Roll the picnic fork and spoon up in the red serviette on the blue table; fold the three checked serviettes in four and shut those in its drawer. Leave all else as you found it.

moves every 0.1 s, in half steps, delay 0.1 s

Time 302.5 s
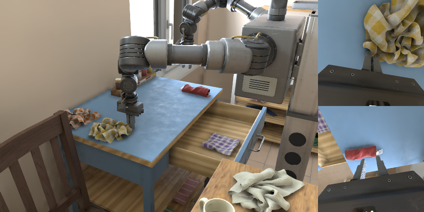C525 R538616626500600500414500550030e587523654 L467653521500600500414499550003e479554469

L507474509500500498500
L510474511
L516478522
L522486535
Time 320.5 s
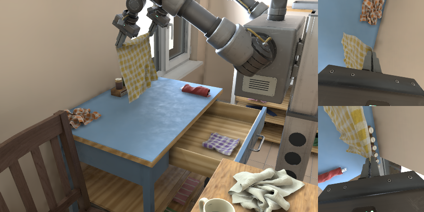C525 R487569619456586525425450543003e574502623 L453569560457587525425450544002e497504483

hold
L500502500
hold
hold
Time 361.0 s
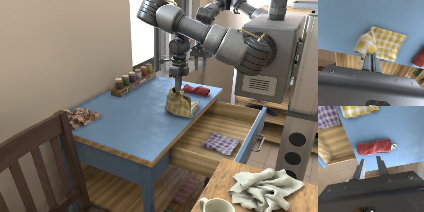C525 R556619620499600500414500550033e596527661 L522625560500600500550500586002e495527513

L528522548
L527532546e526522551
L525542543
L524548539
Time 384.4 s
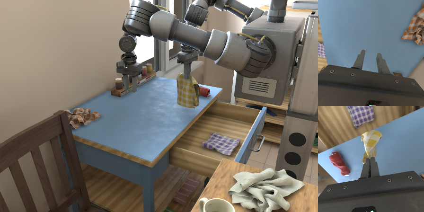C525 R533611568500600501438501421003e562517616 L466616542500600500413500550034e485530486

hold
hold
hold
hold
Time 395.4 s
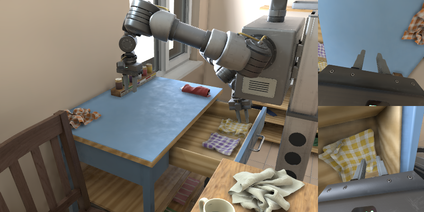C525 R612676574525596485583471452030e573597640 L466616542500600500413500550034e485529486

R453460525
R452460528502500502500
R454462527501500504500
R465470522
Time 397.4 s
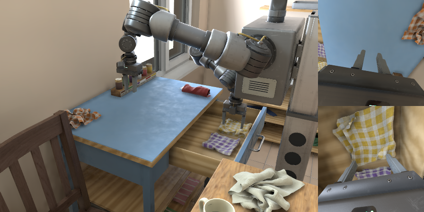C525 R596678569500600501587500450086e554591609 L466616542500600500413500550034e485530486

hold
hold
R500520500
R500536500500500502500
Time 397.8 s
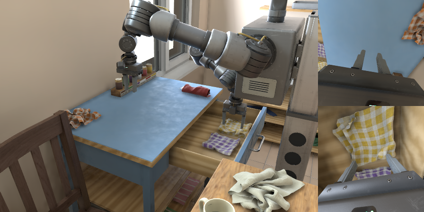C525 R596679569500600500587500450086e554591609 L466616542500600500413500550034e485530486

R500528500
hold
hold
hold
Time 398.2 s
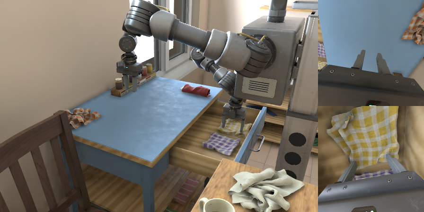C525 R596683569500600501587501450086e557596612 L466616542500600500413500550034e485530486

R500502500
R500506500
R502510500
R502512500498500498500
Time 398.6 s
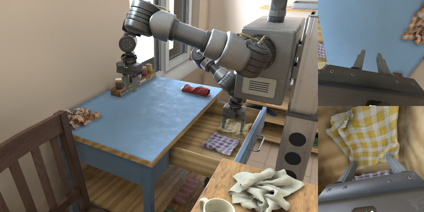C525 R596684569500600501587501450086e557597612 L466616542500600500413500550034e485530486

R500512500
R500512500
R500510500
R500510500
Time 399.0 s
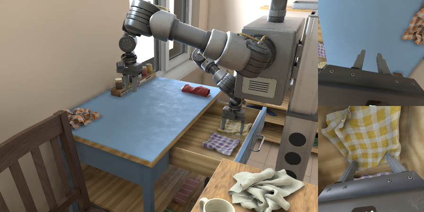C525 R596687568500600500587500450086e559599615 L466616542500600500413500550034e485530486

R500512498
R502512500
R500500500
hold
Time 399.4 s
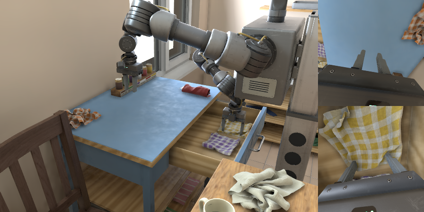C525 R596688568500600500587500450086e560601615 L466616542500600500413500550034e485529486

hold
hold
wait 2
R500498500
R500484500
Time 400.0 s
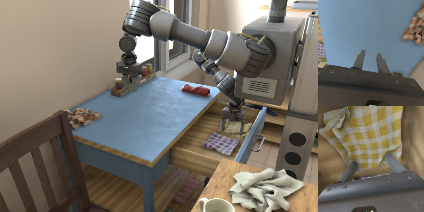C525 R596688568500600500587500450086e560600615 L466616542500600500413500550034e485530486

R500468500
R502460500
R500456502500500498460
R497446523494502487460
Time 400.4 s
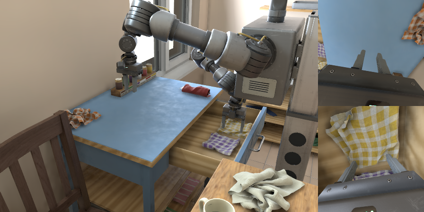C525 R596683568500600499587500450086e557596613 L466616542500600500413500550034e485530486

R495436543488500476460
R492430554483500470467
R494432550482500472500
R496456527487500482500
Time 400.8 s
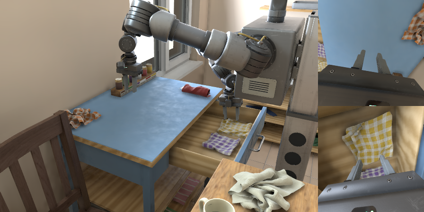C525 R595670576515599492585483450045e562581634 L466616542500600500413500550034e485530486

hold
hold
R498500500
hold
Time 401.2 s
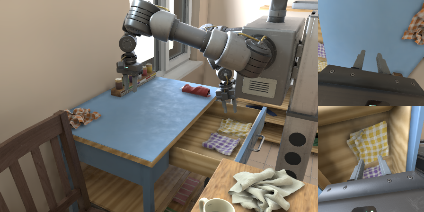C525 R594664579523596487583474451041e568575644 L466616542500600500413500550034e485530486

hold
hold
hold
R521520503500500502519
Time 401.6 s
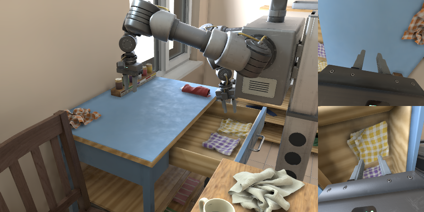C525 R594664580523597487583474451041e568574644 L466616542500600500413500550034e485530486

R543538505
R552546508501500504500
R550546508503500504500e520558501
R550546506503500504500e524558500
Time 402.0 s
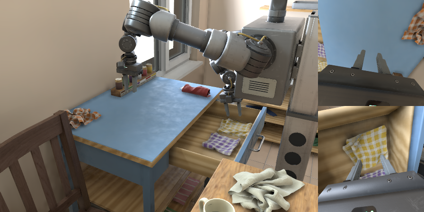C525 R600669580522597487584475451054e572583645 L466616542500600500413500550034e485530486

R547544505
R531538505
R513532504e534540509
R502528502e532536509
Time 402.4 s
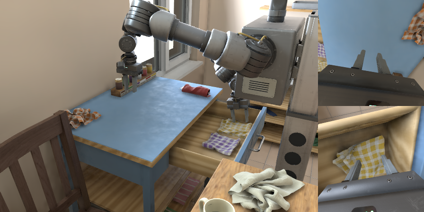C525 R610680582519597488584477451060e578595646 L466616542500600500413500550034e485529486

R500524500e530530508
R500514500
R500506500
hold
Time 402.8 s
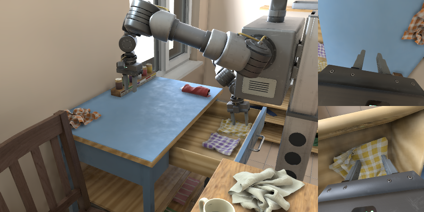C525 R611685582520597488584477451060e584601648 L466616542500600500413500550034e485529486

hold
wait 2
R502500500
hold
R500502500
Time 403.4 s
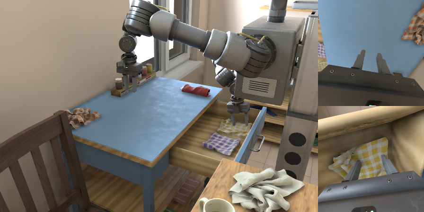C525 R611685582519597488584477451060e584601648 L466616542500600500413500550034e485529486

R500502500
hold
hold
R500502500
R498502502
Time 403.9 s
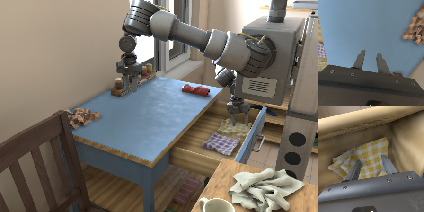C525 R611685582519597488584477451060e584602648 L466616542500600500413500550034e485529486

R495502505
R491502507
R491502507
R493502507
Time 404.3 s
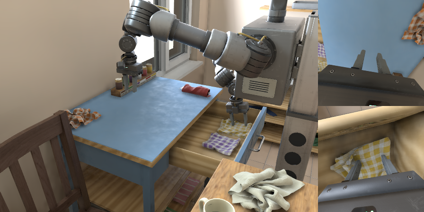C525 R610686583520597488584477451060e585601649 L466616542500600500413500550034e485529486

R493502505
R493500505
R493500507
R493502507
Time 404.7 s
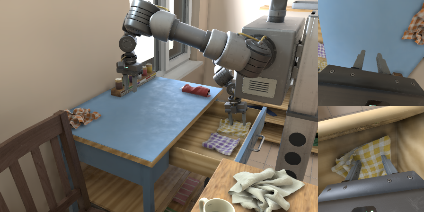C525 R608686585520597488584477451060e586600650 L466616542500600500413500550034e485529486

R493502505
hold
R498502502
hold
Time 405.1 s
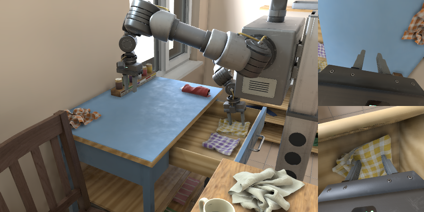C525 R607686585519597488584477451059e587599652 L466616542500600500413500550034e485529486

hold
R500486500502500502516
R500472502503500504540
R501476508505500509540
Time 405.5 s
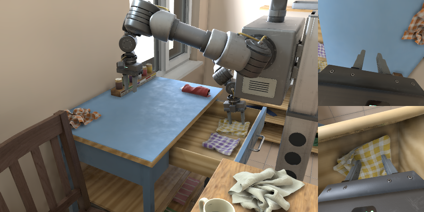C525 R607684586518598489584479451060e586598651 L466616542500600500413500550034e485530486

R502490516508500515538
R505496519510500515500
R503498520510500515500
R504508516511500517500
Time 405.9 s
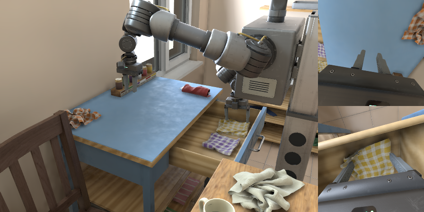C525 R607682589509599495586490450104e583597650 L466616542500600500413500550034e485530486

R506518511508500515500
R505516505505500509500
hold
hold
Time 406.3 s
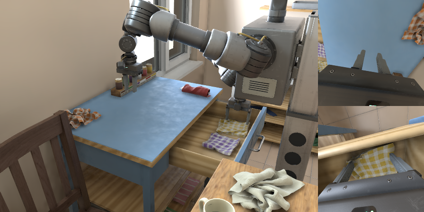C525 R608684591500600500586500450104e582602646 L466616542500600500413500550034e485529486

hold
R500502500
R500506500
R500510500
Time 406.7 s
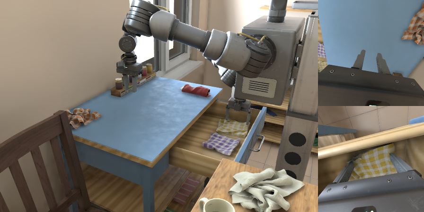C525 R608685591500600500586500450104e581602645 L466616542500600500413500550034e485529486

R498512500
R500512500
R500512500498498500500
R500512500
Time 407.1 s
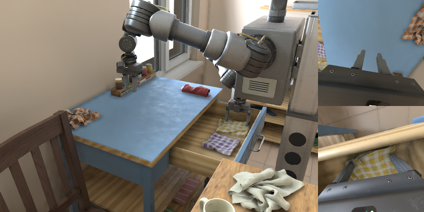C525 R608687591500600500586500450104e584604647 L466616542500600500413500550034e485529486

R500512500
R500500500
hold
hold
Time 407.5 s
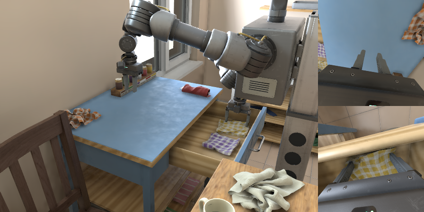C525 R608688591499600500587501450104e587604648 L466616542500600500413500550034e485529486

hold
hold
hold
R502498498
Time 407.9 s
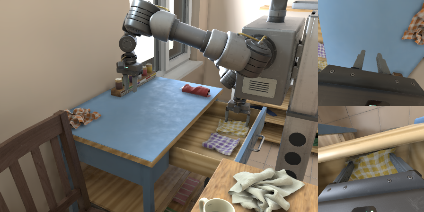C525 R608688591499600500587501450104e587605648 L466616542500600500413500550034e485530486

R500488498497500496500
R498478498497500492500
R496472499496502490500
R491470495494502489460
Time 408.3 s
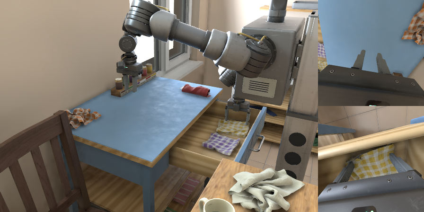C525 R607685591503600498587497450104e585602649 L466616542500600500413500550034e485530486

R480460489492500487460
R469452481492500485460
R464450477491500483464
R462448476491500483500
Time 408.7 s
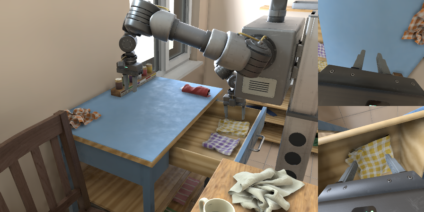C525 R604677589511599494586487450082e581592650 L466616542500600500413500550034e485529486

R462448476489500483500
R466452479492500485500
R480470487495500491500
hold
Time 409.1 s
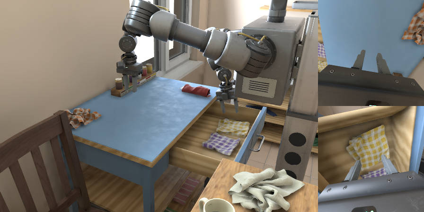C525 R595665584524596487583473452060e575580650 L466616542500600500413500550034e485529486

hold
hold
hold
hold
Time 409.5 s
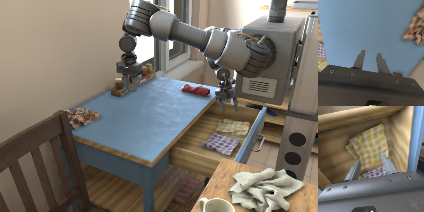C525 R595665583524596486583472452060e575579650 L466616542500600500413500550034e485529486

R500502502
hold
hold
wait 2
R485478506500500502480 L482510503503500504466
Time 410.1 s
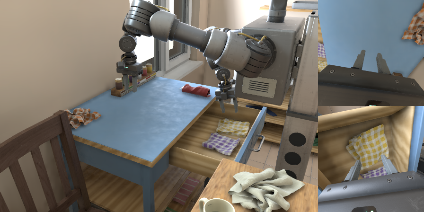C525 R595665584524596486583472452060e575579650 L466616542500600500413500550034e485529486

R470456513e495444507 L466518505505500507500
R462448516502500502500e493430507 L458524504505500509500
R462448516503498504500 L458524504506500511500
R464448516 L458522506506500511500
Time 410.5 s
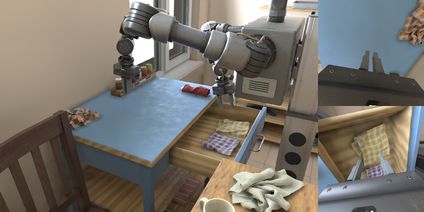C525 R589658586523596487583474451042e574570651 L461620543496600503414495550004e485532486

R464450518502502502492 L460522506506500511500
R460448518505512503500 L458522506506500511500
R458448519507522503500 L458524506505500509500
R458448517509528503500 L458522504505500509500
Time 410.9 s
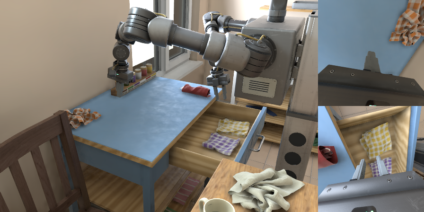C525 R581647590520597488582477448032e575557653 L452625544488599507414486550000e483536486

R456448517509530503500 L458522506508500511500
R456448519509528503500 L460522506508500511500
R458448519509528503500e512444498 L460522506506500511500
R458450517509528505500e512442498 L460522506506500511500
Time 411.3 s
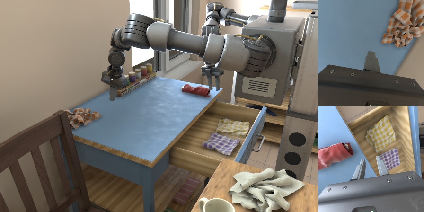C525 R573637593516598490572481433032e578545654 L444629546482598511416479549000e482541486

R460452516507528505500 L458522506505500509500
R466468515506530501500 L458522504505500509500
R474486516504534499500 L460524506506500511500
R478496516504534501500 L458522506506500511500
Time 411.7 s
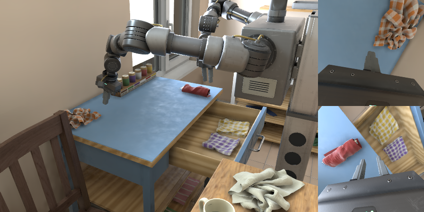C525 R563626597512599493553488416032e580535653 L434635547474595515418470548000e481546487

R480498515504534501500 L460524506505500509500
R480498513502534502500 L471526507
R480498513502532502500 L481532505
R478496516504532501500 L483532507
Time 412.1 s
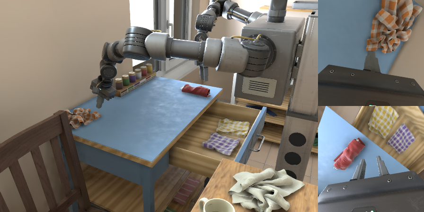C525 R559625600509599492530490405032e582535655 L426640548468593518420463547000e481552489

R478496516504534501500 L484534504
R478496514502534502500 L484532504
R480496513502534500500 L484530504
R480496515504534499500e502490500 L490518504
